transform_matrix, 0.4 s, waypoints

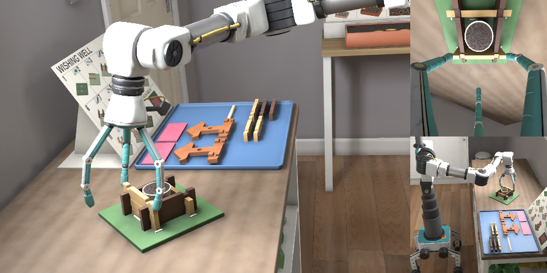R 696 38 877, 16 16 -97, -26 96 11, 130, tips 0 -74 200, 66 40 200, -54 31 202. Base. Camera 315 948 1383, 20 -90 -38, -98 -18 -10
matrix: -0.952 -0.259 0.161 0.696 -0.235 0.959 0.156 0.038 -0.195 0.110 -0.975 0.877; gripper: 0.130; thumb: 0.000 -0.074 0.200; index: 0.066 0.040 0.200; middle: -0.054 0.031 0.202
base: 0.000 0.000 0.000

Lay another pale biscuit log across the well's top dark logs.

matrix: -0.952 -0.259 0.162 0.697 -0.235 0.959 0.155 0.038 -0.195 0.110 -0.975 0.876; gripper: 0.133; thumb: 0.000 -0.075 0.200; index: 0.068 0.042 0.199; middle: -0.056 0.032 0.202
